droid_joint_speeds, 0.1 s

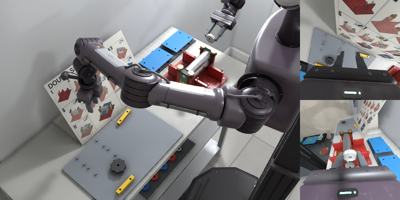R joints 89 91 -119 88 -43 64 -156, 388 -380 172, 17 88 -44, 97 -22 -8, 42. L joints 99 23 -117 55 -75 20 -46, 626 235 186, 0 0 -100, 19 -98 0, 36. Torso joints 840. Base. Camera 38 831 1206, 31 -55 -77, -87 -49 0

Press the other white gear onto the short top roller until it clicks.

[-0.61, -0.14, -0.34, -0.28, 1.85, 0.40, 0.36, 0.70, 0.00, 0.01, 0.00, 0.01, 0.00, 0.00, 0.00, 0.67, 0.000, 0.000, 0.000, 0.00]
